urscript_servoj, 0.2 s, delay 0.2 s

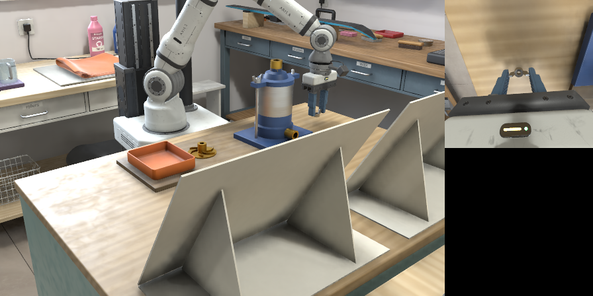R joints -40 23 101 0 56 31, 455 336 40, -1 -1 -100, 16 -99 1, 39. Torso joints 398. Camera 1540 -668 532, -79 48 -39, 52 85 0
servoj([-0.7049, 0.4076, 1.7600, -0.0032, 0.9839, 0.5455])
rq_move(164)
set_torso([0.398])

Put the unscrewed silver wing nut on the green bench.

servoj([-0.7035, 0.4392, 1.7822, -0.0017, 0.9291, 0.5479])
rq_move(191)
